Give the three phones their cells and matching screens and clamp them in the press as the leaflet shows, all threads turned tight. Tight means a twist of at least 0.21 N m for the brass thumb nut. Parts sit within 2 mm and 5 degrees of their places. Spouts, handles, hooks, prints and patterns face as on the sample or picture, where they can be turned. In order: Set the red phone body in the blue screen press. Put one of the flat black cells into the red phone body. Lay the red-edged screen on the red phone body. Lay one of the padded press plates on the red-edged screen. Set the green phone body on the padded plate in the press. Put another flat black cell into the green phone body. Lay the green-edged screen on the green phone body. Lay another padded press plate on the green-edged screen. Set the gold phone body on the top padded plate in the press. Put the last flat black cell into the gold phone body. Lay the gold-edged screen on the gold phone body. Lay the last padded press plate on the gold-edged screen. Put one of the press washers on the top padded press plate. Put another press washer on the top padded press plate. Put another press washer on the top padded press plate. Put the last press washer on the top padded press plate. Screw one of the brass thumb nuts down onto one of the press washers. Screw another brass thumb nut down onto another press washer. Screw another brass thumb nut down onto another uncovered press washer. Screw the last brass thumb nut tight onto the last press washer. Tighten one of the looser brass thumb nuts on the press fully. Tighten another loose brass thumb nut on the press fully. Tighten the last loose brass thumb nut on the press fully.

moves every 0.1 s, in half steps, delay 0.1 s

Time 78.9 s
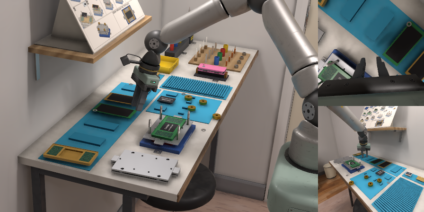C525 R487697647474596490462500593028e580596637

R441512536496532516500e478530512
R444512538496532516500
R444512538498534517500
R443510536500534516500
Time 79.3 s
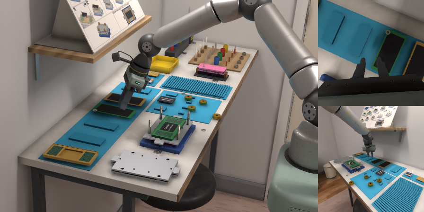C525 R474700655461592495487500599028e575603640

R445510535500532515500
R455510533499528513500
R465508524501522512500
R474504517502516508500
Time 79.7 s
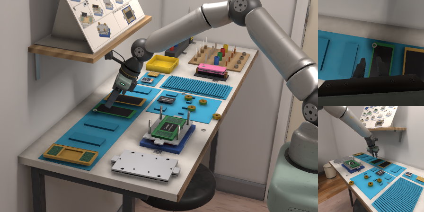C525 R463702663452587504510501599028e568606638

R483502513502510506500
R491502506
R499500502500502500500
hold
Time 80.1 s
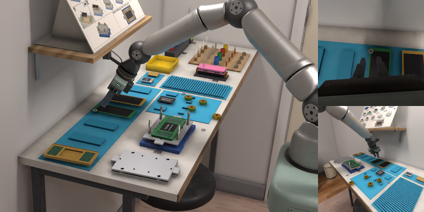C525 R460702665449586508517500599028e565608636

hold
hold
R480510503
R462518506
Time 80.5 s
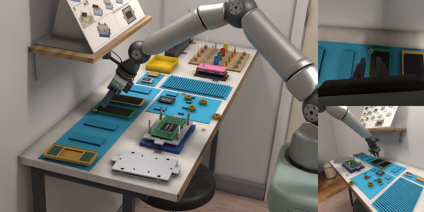C525 R459702665449586508517500599028e564608636

R460522506
R467518507
R478518504
R488518501
